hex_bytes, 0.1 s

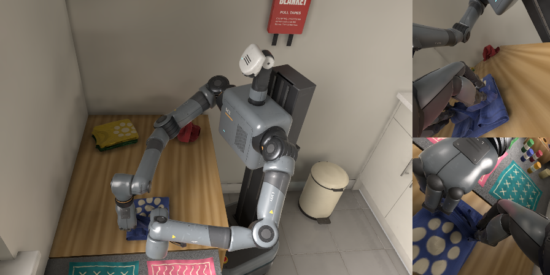R -207 1093 748, -4 89 46, 11 46 -88, 0, tips 17 33 124, 24 49 124, 6 49 125, -13 48 121. L -90 1094 760, -4 88 46, 10 47 -88, 0, tips 14 -37 124, 24 -52 125, 6 -52 125, -13 -48 121. Base. Camera 1156, 5 65 76, 100 -8 0

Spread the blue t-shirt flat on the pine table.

7F77917DA800800800FFC80080080080080080080080080080080080080A7947DF800800800FFF800800800800800800800800800800800800800800800
